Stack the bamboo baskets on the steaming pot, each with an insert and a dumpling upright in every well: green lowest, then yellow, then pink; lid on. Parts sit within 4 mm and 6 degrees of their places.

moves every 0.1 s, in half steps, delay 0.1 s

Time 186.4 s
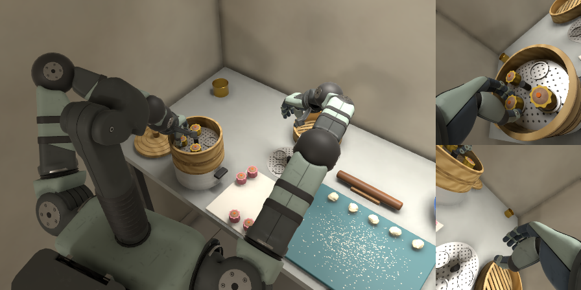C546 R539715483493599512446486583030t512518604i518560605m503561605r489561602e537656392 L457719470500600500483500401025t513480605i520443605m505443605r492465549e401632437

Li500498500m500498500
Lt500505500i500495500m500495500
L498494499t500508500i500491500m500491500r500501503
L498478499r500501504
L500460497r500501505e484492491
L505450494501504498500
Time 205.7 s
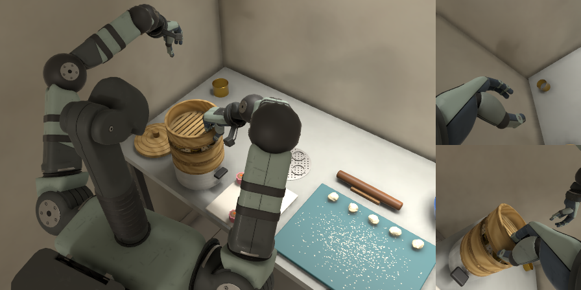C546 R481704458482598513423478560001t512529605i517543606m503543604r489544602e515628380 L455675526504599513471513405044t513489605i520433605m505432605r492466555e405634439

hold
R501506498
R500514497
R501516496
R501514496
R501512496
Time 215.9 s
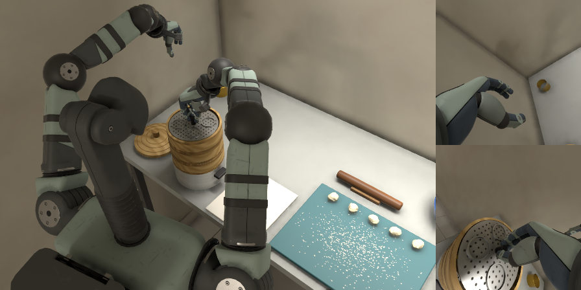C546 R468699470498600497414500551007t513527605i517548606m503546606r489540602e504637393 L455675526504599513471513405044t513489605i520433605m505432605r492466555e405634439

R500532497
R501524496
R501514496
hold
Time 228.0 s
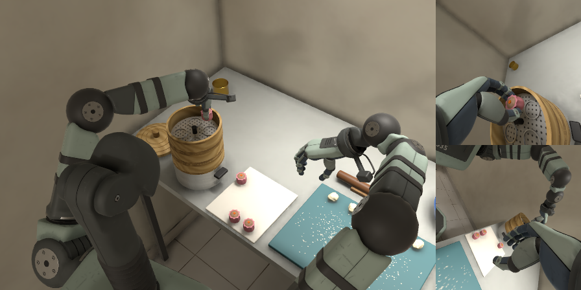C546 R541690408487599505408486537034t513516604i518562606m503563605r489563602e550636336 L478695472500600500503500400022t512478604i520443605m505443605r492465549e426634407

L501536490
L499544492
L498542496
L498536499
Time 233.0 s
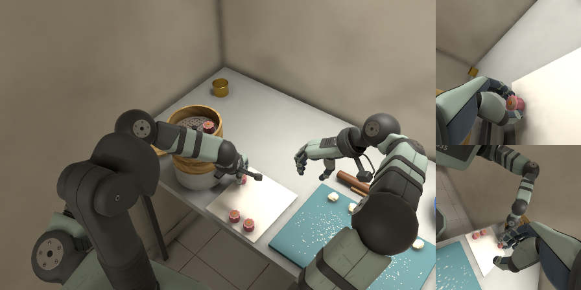C546 R541690408487599505408486537034t513516604i518562606m503563605r489563602e550635336 L500748456500600499476499403027t512482605i520442606m506442605r492466555e443657416

Lt501493498i499502499r500500498
Lt501493499
Lt500494499i500503500m500503499r500500497
L498496499
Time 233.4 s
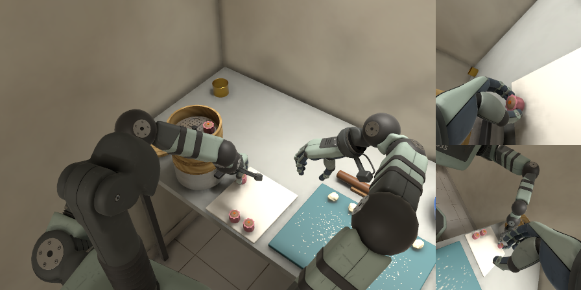C546 R541690408487599505408486537034t513516604i518562606m503563605r489563602e550635336 L500748456500600499476499403026t513480604i520442605m506441605r492466554e443657416

L498480499i500504499r500500498
L498458499r500500498
L497434500
L497418500e482462487
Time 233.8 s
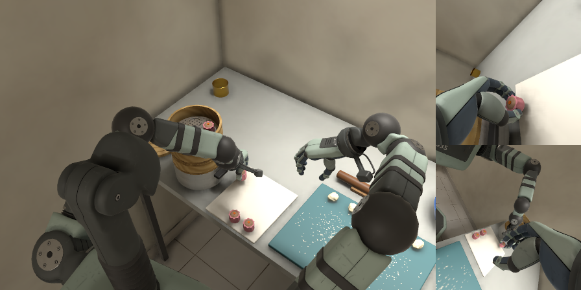C546 R541690408487599505408486537034t513516604i518562606m503563605r489563602e550635336 L500742456500600499476499403025t512480604i520443605m506442605r492466551e442655415

L497406500r500499498e479458485
L498400499e481456479
L498396499
L496396499
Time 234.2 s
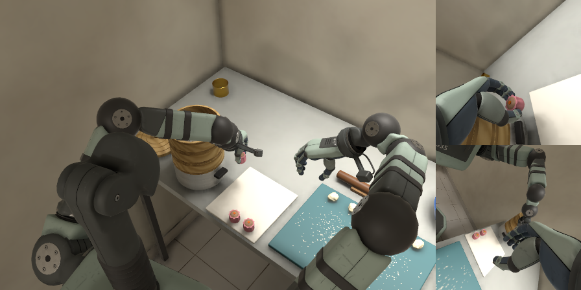C546 R541690408487599505408486537034t513516604i518562606m503563605r489563602e550636336 L500722456500600499475499403024t512480604i520443605m506443605r492465549e437645412

L494398500
L487400502
L467410508
L443422517
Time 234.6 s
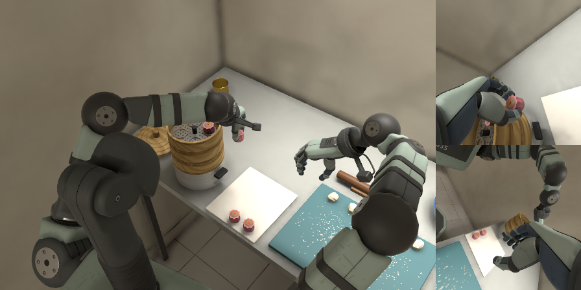C546 R541690408487599505408486537034t513516604i518562606m503563605r489563602e550636336 L499700457500600499475500403024t512480604i520443605m506443605r492465549e434635405

L421444525
L407466528
L403486530
L403498530e420506516
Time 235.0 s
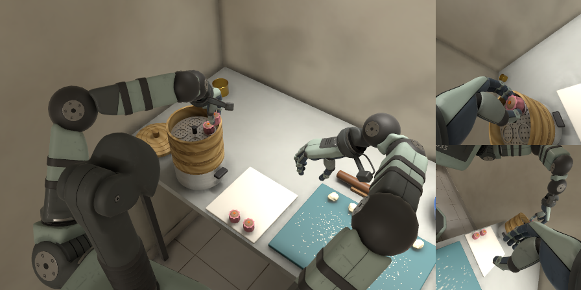C546 R541690408487599505408486537034t513516604i518562606m503563605r489563602e550636336 L482689462500600500475500403024t512479604i520443605m506443605r492465549e420630403

L404512529e422514517
L410522528e429516515
L429524521502500501500e444516513
L450522512
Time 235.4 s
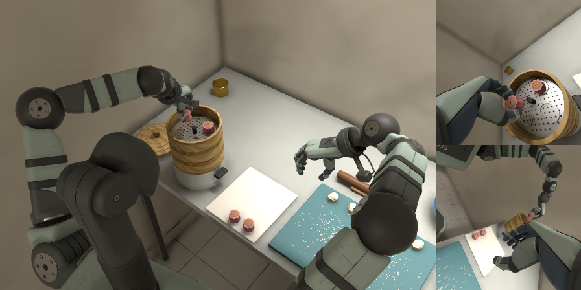C546 R541690408487599505408486537034t513516604i518562606m503563605r489563602e551636336 L462693469500600500475500403024t512479604i520443605m506443605r492465549e402631406

L475514505
hold
hold
hold
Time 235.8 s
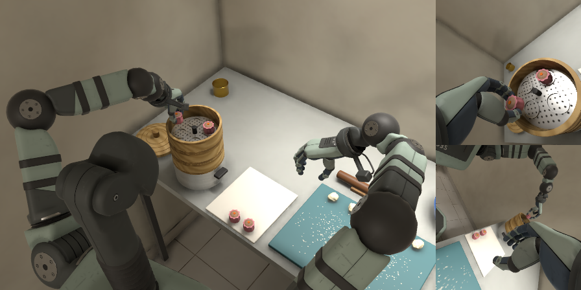C546 R540690408487599505408486537034t513516604i518562606m503563605r489563602e550636336 L457695470500600500475500403024t512479604i520443605m506443605r492465549e397633407

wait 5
L500498497
hold
hold
L500518497
L501536496
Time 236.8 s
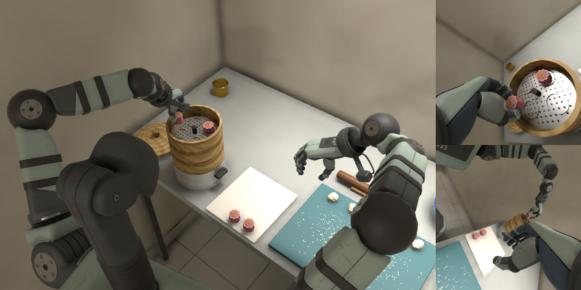C546 R541690408487599505408486537034t513516604i518562606m503563605r489563602e550635336 L458695470500600500475500403024t512479604i520443605m506443605r492465549e397633407

L498544496
L497544497
L497536497
L500524497
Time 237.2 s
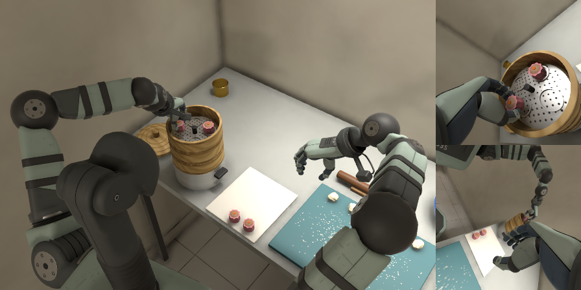C546 R541690408487599505408486537034t513516604i518562606m503563605r489563602e550636336 L458704470500600500475500403024t512479604i520443605m506443605r492465549e397636410

L500512497
hold
hold
hold
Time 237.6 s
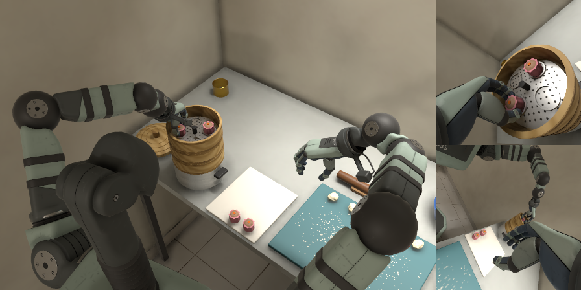C546 R541690408487599505408486537034t513516604i518562606m503563605r489563602e550635336 L458707470500600500475500403023t512479604i520443605m506443605r492465549e397637411

hold
Lt501498500i500501500
Lt500499500i500499500m500500501
Lt500501500m500499500
Li500499500
L498498499t500501500i500499500m500498500
Lt500502500i500498500m500498500
Lt500506500i500495500m500495500
L500494497t500508500i500492500m500492500r500501503
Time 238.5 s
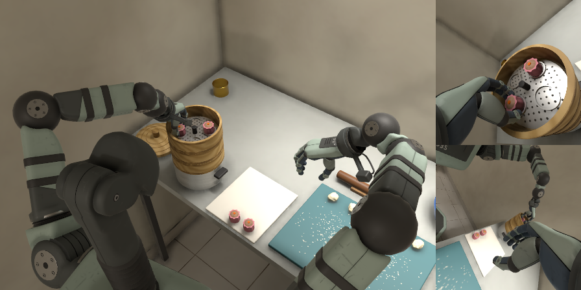C546 R541690408487599505408486537034t513516604i518562606m503563605r489563602e550636336 L458707470500600500475500403028t512482604i520441605m506441605r492465549e397637411

L500476497r500501505
L500456497m500495500
L504450493500502500500r500500503
L510454485500506500500i500499500r500500502
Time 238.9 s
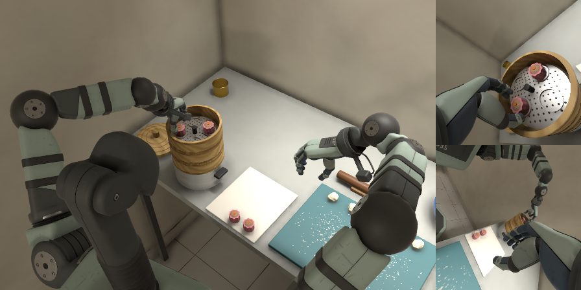C546 R541690408487599505408486537034t513516604i518562606m503563605r489563602e550635336 L458701470500600500475500403043t512489604i520434605m506433605r492466554e397635409

L528462461500514500500
L546468437500520500500
L558478420500524500500
L561490413500526500500
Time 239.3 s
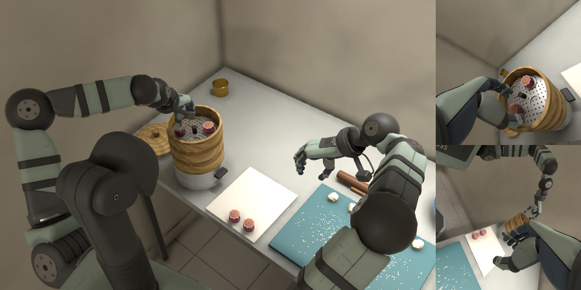C546 R540690408487599505408486537034t513516604i518562606m503563605r489563602e550636336 L465694460500600500464500407044t512489604i520433605m506432605r492466555e398631405

L564506413500528500500e520494496
L562522416498526499500
L556540422498526499500
L553554426498528499500
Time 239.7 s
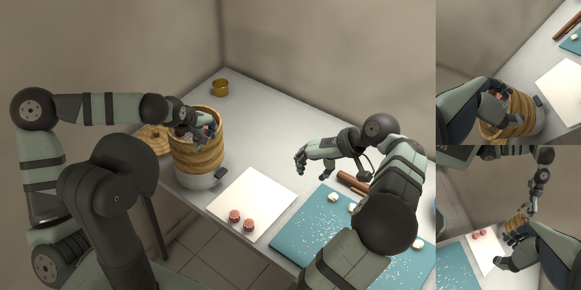C546 R541690408487599505408486537034t513516604i518562606m503563605r489563602e551636336 L479697441500600500446500416044t512489604i520433605m506432605r492466555e402629403

L546570434500528500500
L541580443500526500500
L532590454498526499500
L524596463498528499500e536548544
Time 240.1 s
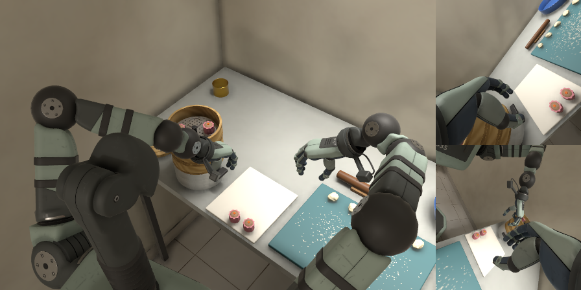C546 R541690408487599505408486537034t513516604i518562606m503563605r489563602e550636336 L489712428500600500430500428044t512489604i520433605m506432605r492466555e410631406

L518602470500528500500e535558548
L514600478500526500500
L509582484498520499500
L503560490500514497500
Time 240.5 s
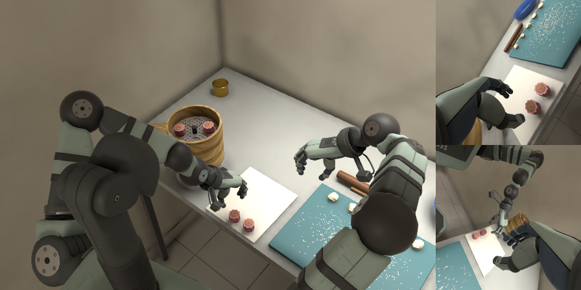C546 R541690408487599505408486537034t513516604i518562606m503563605r489563602e550636336 L494734423499600500418499443044t512489604i520433605m506432605r492466555e418642416

L500530494501508498500
hold
L498500499
hold
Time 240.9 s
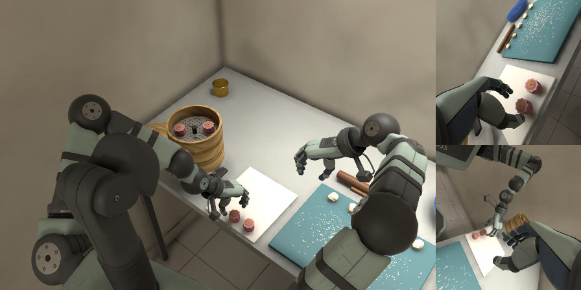C546 R541690408487599505408486537034t513516604i518562606m503563605r489563602e550636336 L494740422500600500415500448044t512489604i520433605m506432605r492466555e420647419

hold
L498498499
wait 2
L498514499t501496500i500503500m500503500
L500530497t501495500i500504500m500505500
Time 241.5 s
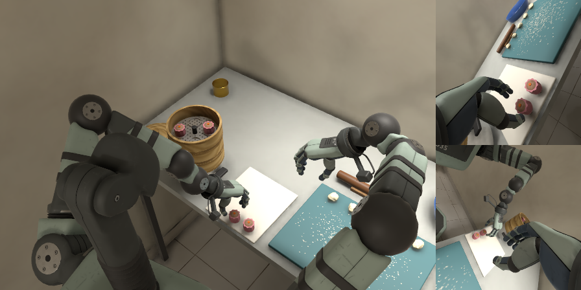C546 R541690408487599505408486537034t513516604i518562606m503563605r489563602e550636336 L494740422500600500415500447044t512489604i520433605m506432605r492466555e420647419

L498536499t500495500i500504500
L498532499t500496500i500504500m500505500
L498518499t500497500i500504500m500504500
Lt500497500i500504500m500504500
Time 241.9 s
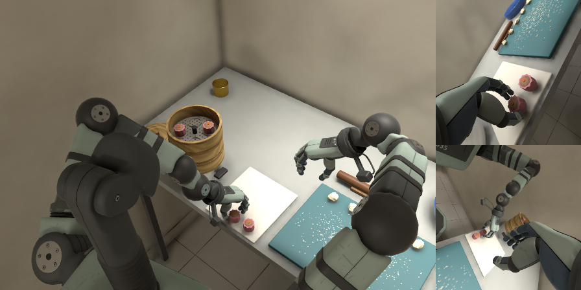C546 R541690408487599505408486537034t513516604i518562606m503563605r489563602e550636336 L494747422500600500415500447034t513484604i520437605m506437605r492466555e422652421

Lt500497500m500504500
Lt500497500i500503500m500504500
Lt500501500i500503500m499500500
Li500503500m500499500
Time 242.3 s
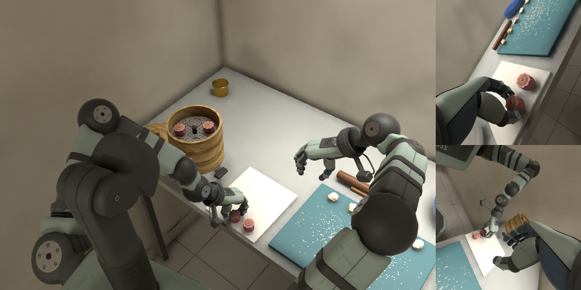C546 R541690408487599505408486537034t513516604i518562606m503563605r489563602e550636336 L494748422500600500415500447028t513482604i520441605m506442605r492466555e423652421

Lt500498500i500499501m500501500
Lt501493499i499500500m500504499r500500499
Lt500495500m500503500r500500498
L498496499t500495499i499502499m500503499r500500497
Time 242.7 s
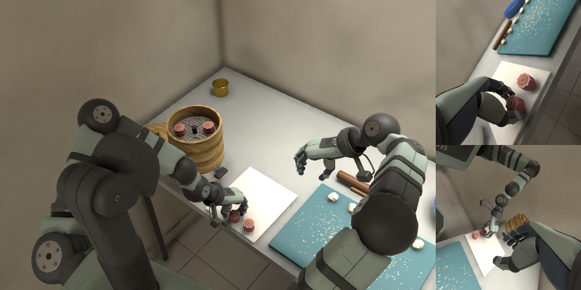C546 R541690408487599505408486537034t513516604i518562606m503563605r489563602e550636336 L494748422500600500415500447028t513482604i520442605m505442605r492466555e423652421

L498476499
L497452500500502500500i500502500m500503499r500499498
L491430508500506500500
L483414520500508500500e441464486
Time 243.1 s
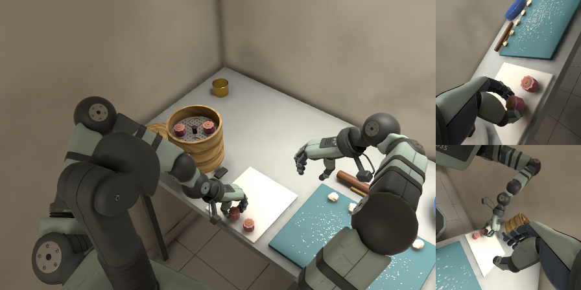C546 R541690408487599505408486537034t513516604i518562606m503563605r489563602e550636336 L494741422500600500414500449026t513481604i520442605m505443605r492466552e418646419

L478402529500510500500
L477398533500510500500
L476398537500512500500t500496500r500500499
L475400539500512500500m500503499
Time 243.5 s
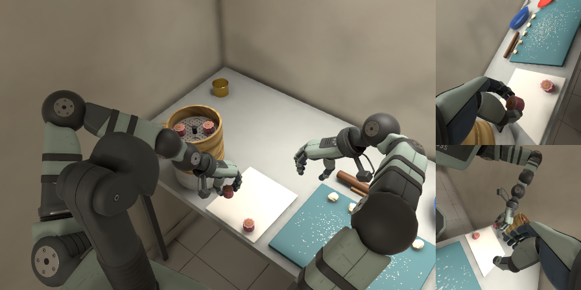C546 R541690408487599505408486537034t513516604i518562606m503563605r489563602e550635336 L490723428500600500411500454025t513480604i520442605m505443605r492465551e407640415

L469404542500512500500i500502499
L466408549500512500500t500495499m500504499
L461418558500510500500i500502500r500500499
L454430566500510500500t500494499
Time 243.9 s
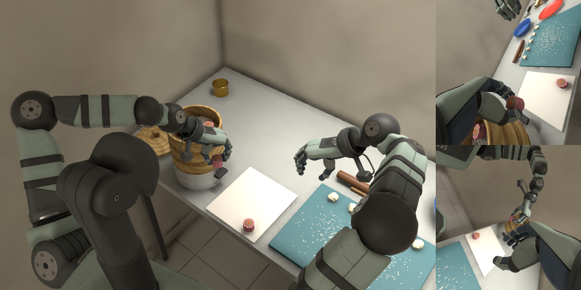C546 R541690408487599505408486537034t513516604i518562606m503563605r489563602e550636336 L484702437500600500407500463025t513480604i520443605m505444605r492465550e395636410

L448456576500512500500i500502500
L445484579500512500500i500503499
L454510566499508502500t500494499e494524519
L465520547500506500500m500504499r500499499
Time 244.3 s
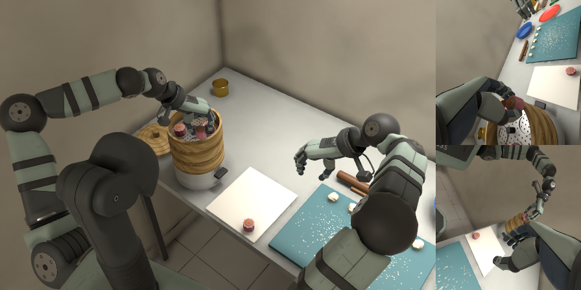C546 R541690408487599505408486537034t513516604i518562606m503563605r489563602e550636336 L473692453500600500404500471024t512480604i520443605m506444605r492465550e390637409

L483516523
hold
hold
hold
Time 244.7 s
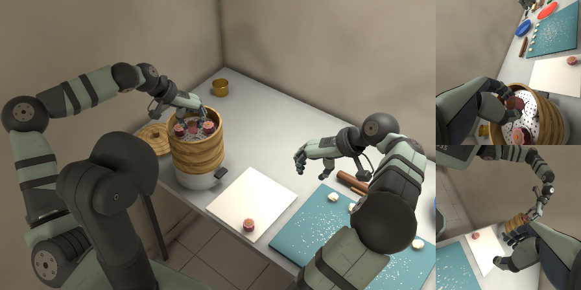C546 R540690408487599505408486537034t513516604i518562606m503563605r489563602e550636336 L469695460501600500404500473023t512480604i520444605m506444605r492464549e389640411

hold
L498500499
hold
hold
L497516497
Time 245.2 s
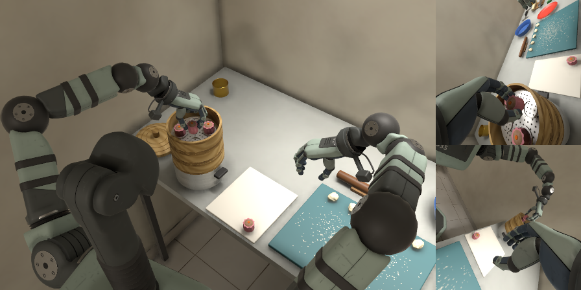C546 R540690408487599505408486537034t513516604i518562606m503563605r489563602e550636336 L469695460500600500404500473023t512479604i520444605m506444605r492464549e389640411

L497534497
L498542499
L498540499
L498534499
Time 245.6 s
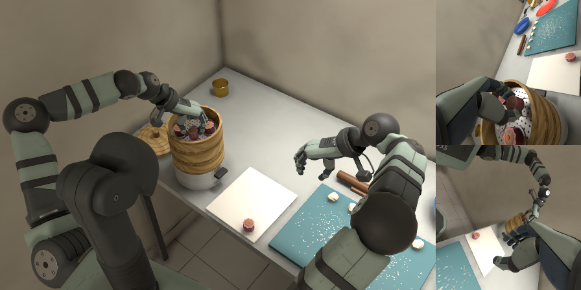C546 R540690408487599505408486537034t513516604i518562606m503563605r489563602e550636336 L469702460500600500404500473023t512479604i520444605m506444605r492464549e389642413

L500524497
L498514496
hold
hold
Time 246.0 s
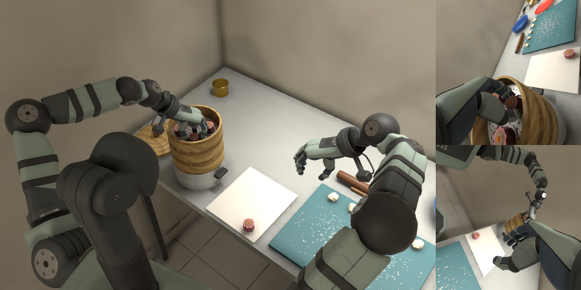C546 R540690408487599505408486537034t513516604i518562606m503563605r489563602e550636336 L469707460501600500404500473023t512479604i520444605m506444605r492464549e388644414

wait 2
Lt500497499i500501500m500502499
L498498499t500501500i500500501m500501500
Li500499500m500499500
Lt500501500m500499500
L500498497t500501500i500499499m500499500
Lt500501500i500498500m500498500
Lt500505500i500495500m500495500
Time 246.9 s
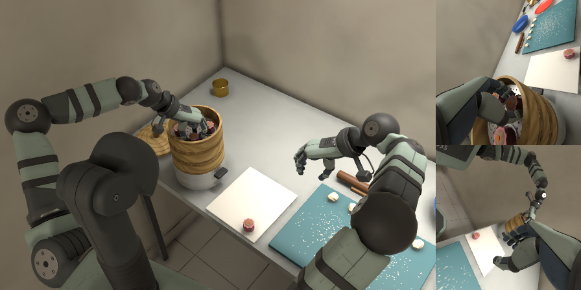C546 R540690408487599505408486537034t513516604i518562606m503563605r489563602e550636336 L468707460500600500404500473026t512481604i520442605m506443605r492464549e388644414

L500494497t500508500i500491500m500491500r500501503
L498478499i500492500m500491500r500501504
L500458497r500501505
L504448493r500501504
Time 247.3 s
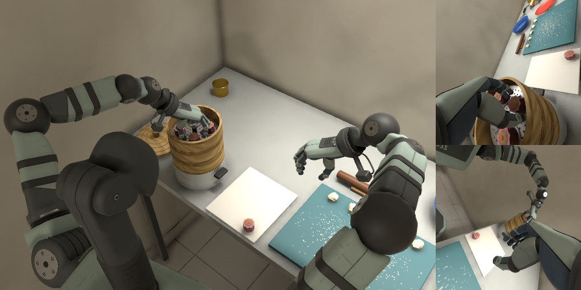C546 R540690408487599505408486537034t513516604i518562606m503563605r489563602e550636336 L468704460501600500404500473042t512488604i520434605m506434605r492465552e388643414

L511446484500502500500t501500500
L527466462500504500500m499500500
L542492441500506500500
L551520428500508500500
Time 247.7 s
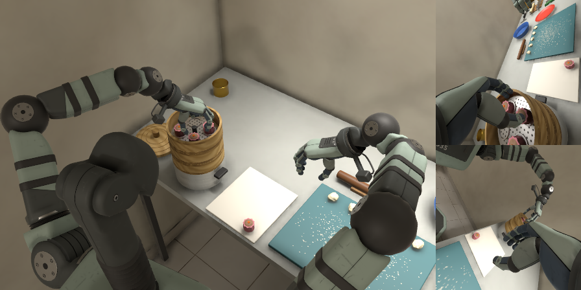C546 R540690408487599505408486537034t513516604i518562606m503563605r489563602e550636336 L473695454500600500403500475044t513489604i520433605m505432605r492466555e390639411

L555542423500508500500e525506514
L555558423500508500500e533514520
L553566429500508500500
L550570432500508500500
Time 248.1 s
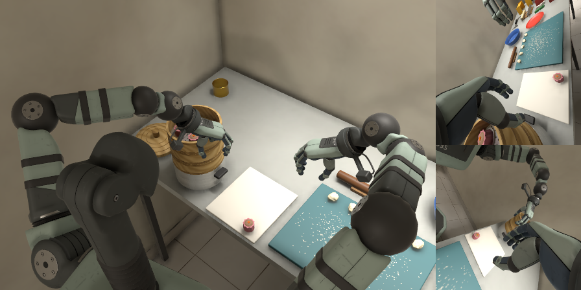C546 R541690408487599505408486537034t513516604i518562606m503563605r489563602e550636336 L485705439500600500402500481044t513489604i520433605m505432605r492466555e395639413

L547572433500510500500
L545576436500510500500
L544578440500508500500
L541580443500508500500
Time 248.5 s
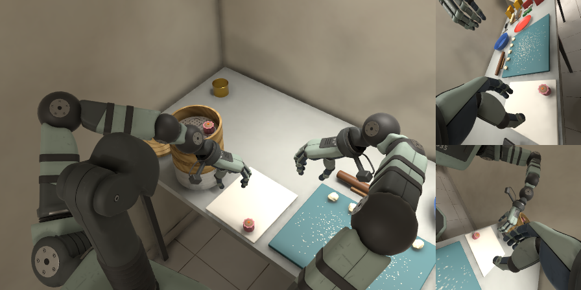C546 R541690408487599505408486537034t513516604i518562606m503563605r489563602e550636336 L495722425499600500401499488044t513489604i520433605m505432605r492466555e406642417

L537580445501508498500
L529568457501506498500e552542519
L520552470498504499500
L507526485
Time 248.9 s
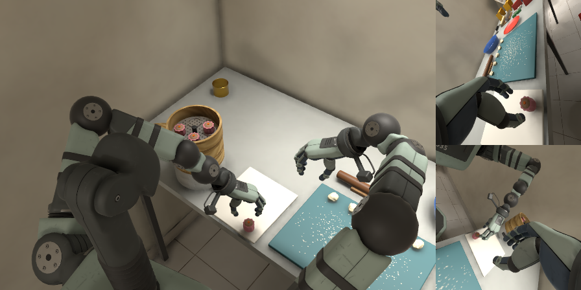C546 R541690408487599505408486537034t513516604i518562606m503563605r489563602e550636336 L503738415499600500400499493044t513489604i520433605m505432605r492466555e419650420

L500508494500502500500
hold
hold
hold
hold
